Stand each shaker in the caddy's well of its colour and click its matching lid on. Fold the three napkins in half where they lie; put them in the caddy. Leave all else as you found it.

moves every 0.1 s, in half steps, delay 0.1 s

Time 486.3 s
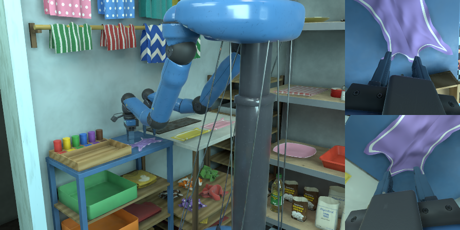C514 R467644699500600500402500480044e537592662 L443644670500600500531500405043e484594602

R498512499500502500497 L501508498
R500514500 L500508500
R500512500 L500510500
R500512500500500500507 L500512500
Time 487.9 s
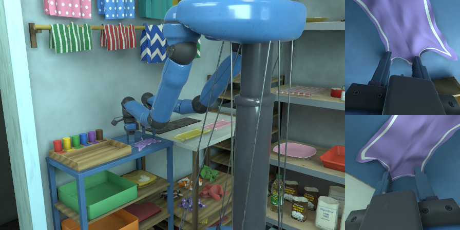C514 R466649699500600500401500486046e537591662 L443649670500600500533500406043e484594602

R500516509500518500500 L493518497500484500500
R500516509498520499500 L491518496500484500500
R502516510498520499507 L491518496500486500514
R503516512500518500500 L492520494500486500500
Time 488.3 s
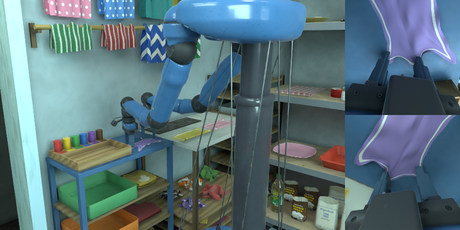C514 R465649700500600500400500501056e536590663 L441649670500600501543501410054e483593602

R504516511500518500500 L493520491500486500500
R504516511500518500500 L493520491500486500500
R504516511500518500504 L492520492500486500504
hold
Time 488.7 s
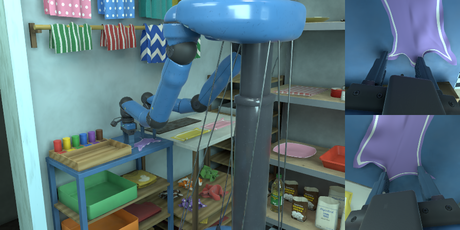C514 R465649701500600500401500514060e535590664 L440649669500600501552500415058e482593602

hold
R505516504
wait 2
R505516504501500498500 L499520493498500499500
R505516504500502496500 L499518493496500498500
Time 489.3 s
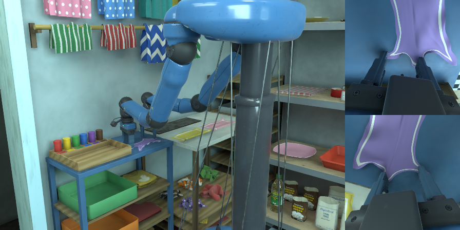C514 R465649702500600499401500517060e535590664 L440649669501600501554500416058e482593602

L499518493498498499500
R504516506499504497500 L496518494498496499500
R504516506499506497500 L496518494496496498500
R504516506502508496500 L496518494496494500500
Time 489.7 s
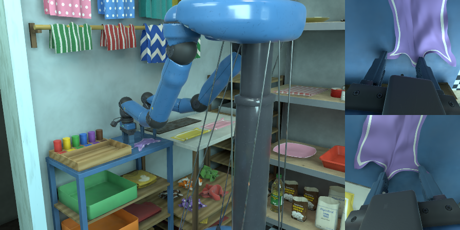C514 R465649702500600499402500518061e535589665 L440649669501600500555500417059e482593602

R504516506502506496500 L496518494496494500500
R504516506500506496500 L496518494496494498500
R504516506500508496500 L496518494496494498500
L496518494496492498500
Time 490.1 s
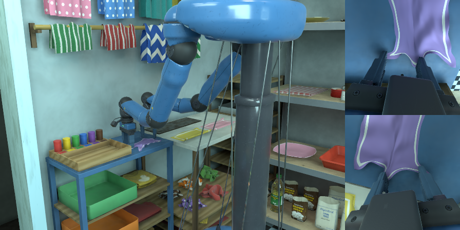C514 R465649702500600499402500522061e535589665 L440649669501600500558500419059e482593602

R506516507500506496500 L496518494496492498500
R506516507500508496500 L496518494496494498500
R504516506500508496500 L497518492496494498500
R504516506500506496500 L497518492496494498500
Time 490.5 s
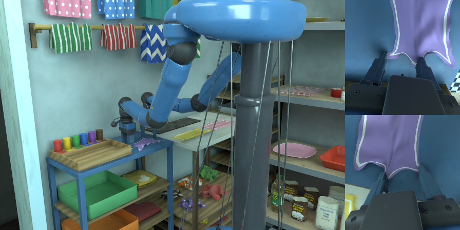C514 R465649702500600499403500526061e535589665 L440649669501600500561500421059e482593602

R506516507500506496500 L497518492496494498500
R506516507500508496500 L496518494496492498500
R504516506500508496500
R504516506500508496500 L497518492496494500500
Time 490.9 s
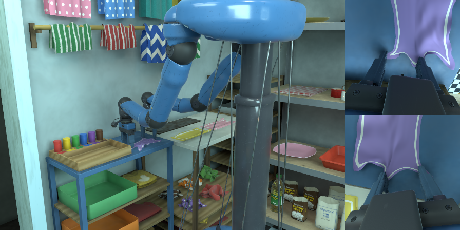C514 R466649703500600499404500529061e535589665 L439649669501600500564500424059e482593602

L497518492496492498500
R506516507500506496500 L496518494496494498500
R506516507500508496500 L496518494496494498500
R505516504500508496500 L497518492496494498500
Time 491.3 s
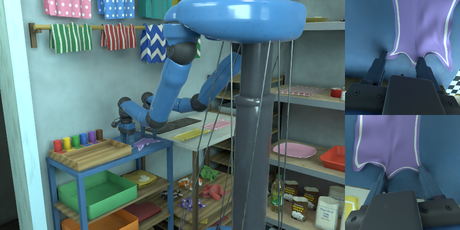C514 R466649703500600499405500533061e535589665 L439649668501600500567500426059e482593602

R505516504
hold
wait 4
R505518504 L498520495
R503520503502502496504 L498522495498496499504
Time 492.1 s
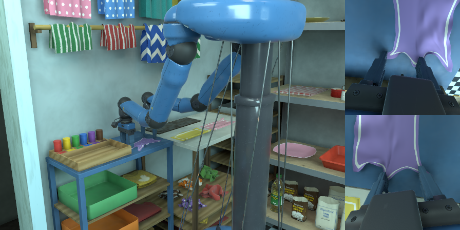C514 R466649703500600499406500535061e535589665 L439649668501600501569500427059e482593601

R502520505502506496500 L496522494498494499500
R501520507499512497508 L495524496496494498508
R500520509499514497500 L493522497497494501500
R500520509499512497504 L490522498498492499505
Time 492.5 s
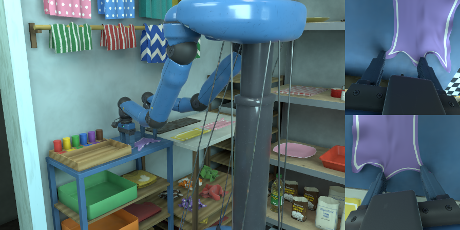C514 R466649704500600499408500540068e535589666 L439649668501600501571500429066e481593602

R500520511499512497500 L490524498496492498500
R500520511500512496504 L493522497497492501505
R502520512502514496500 L490522498497492501500
R502520512499512497500 L493522497498492499500
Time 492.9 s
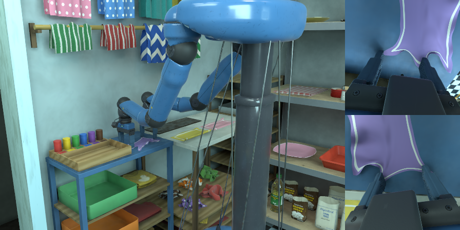C514 R465649705500600499412500547074e534588666 L438649669501600500575500434073e481592602

R500520509499508497500
hold
hold
L494516498
L494510498
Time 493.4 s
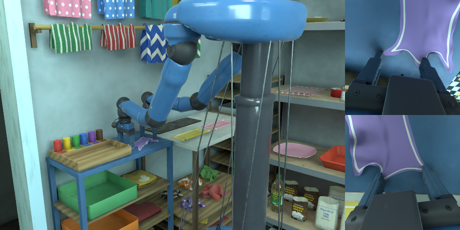C514 R465649705499600499414500551075e534588667 L437649668501600501576500435074e480592602

L494502498
L494496498
L497490501
L500490504498502499489
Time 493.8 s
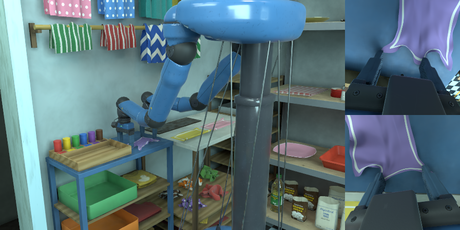C514 R465649706500600499414500551074e534588667 L437648668501600500577499436074e481593602

L507492505498512499500
L511494505500522500478
L513500506500526500500
L513504506500526500500
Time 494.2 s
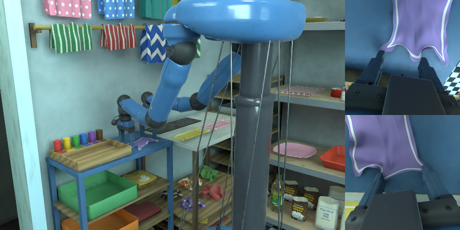C514 R465649706500600499414500551075e534588667 L438646668501600500571499429062e481593602

L509508504500516500500
L503514503
L498518504
L497516503
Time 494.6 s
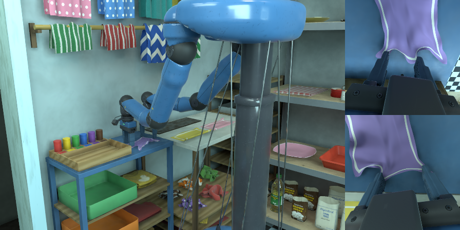C514 R465649706500600499414500551075e534588667 L441647668501600500561500421052e483594601

L497514503
L498514504
L498514504
L498518504
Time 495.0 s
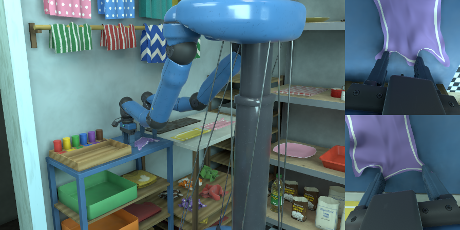C514 R465649706500600499414500551075e534588667 L441649668500600500562500421051e483593601

L498520504
L498522504498500499504
L497522503498496499500
L494522504498494499507
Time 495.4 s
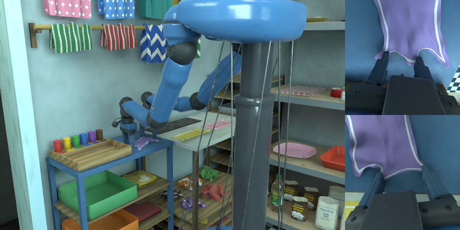C514 R465649706500600499414500551075e534588667 L441649668500600500561500421051e482593601

L493522501499492497500
L494522499498490499504
L494522499496490498500
L494522498498490499505
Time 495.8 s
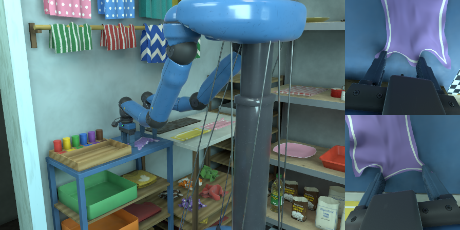C514 R465649706500600499414500551075e534588667 L440649669501600500566500425061e482593602

L491522496498490499500
L493522497498490499504
L491522496498490499500
L492522494498492499504
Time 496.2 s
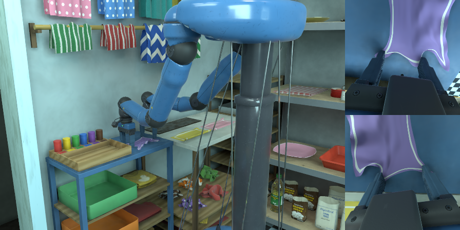C514 R465649706500600499414500551075e534588667 L439649670501600501571500429068e481592603

L491522496496490498500
L492522494497490501505
L490522493497490501500
L490524493496490498500
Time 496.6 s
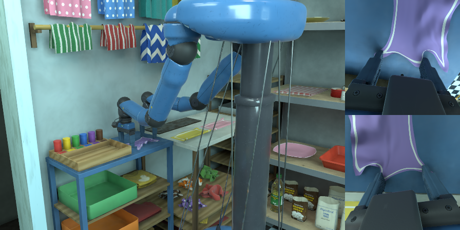C514 R465649706499600499414500551075e534588667 L438649670500600501575500434075e481592603

hold
L492522494
L492522494496498500497
L492522494496498500496
L493522495497498501490
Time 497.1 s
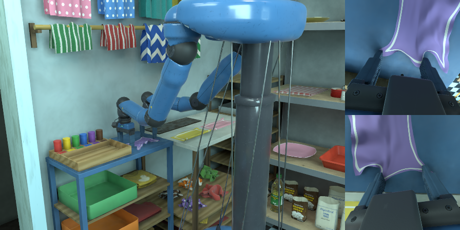C514 R465649706499600499414500551075e534588667 L437649669501600501577500436076e480592603

hold
L493522497498500499504
hold
hold
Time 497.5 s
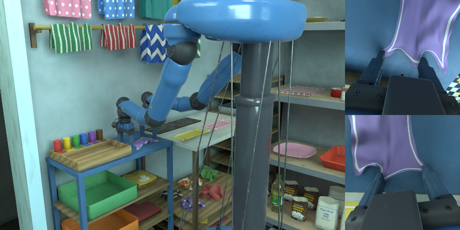C514 R465649706500600499414500551075e534588667 L437649669501600501577500437067e480592603

hold
hold
L500516496497500501492
L500510496
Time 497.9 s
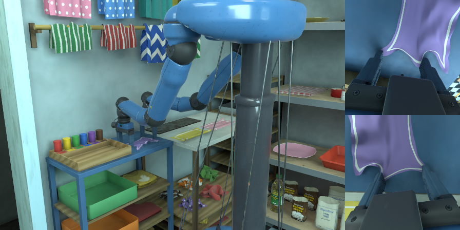C514 R465649706500600499414500551075e534588667 L436649669501600501577500437075e480592603

L500502496
L499496497
L497490501
L498488504498502499492
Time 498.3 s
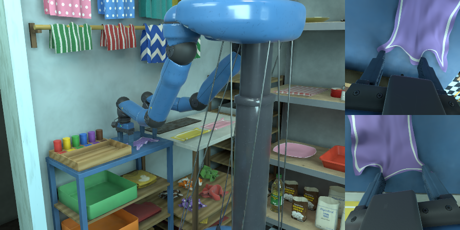C514 R465649706500600499414500551075e534588667 L437648668501600500577500437067e480592602

L503492508498516499500
L508496512500530500492
L510500513500536500500
L510502511500534500500
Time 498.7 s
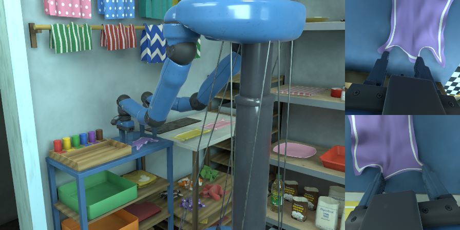C514 R465649706500600499414500551075e534588667 L438646669500600500569500428050e481592603

L505502509500520500500
L500504504
hold
hold
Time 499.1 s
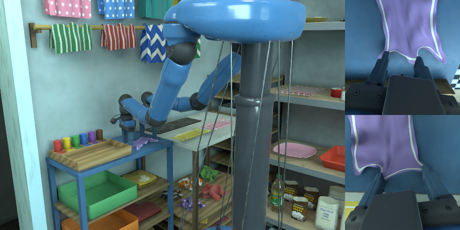C514 R465649706500600499414500551075e534588667 L439646670500600500557500418051e481592603

hold
hold
L496506505
L495506507
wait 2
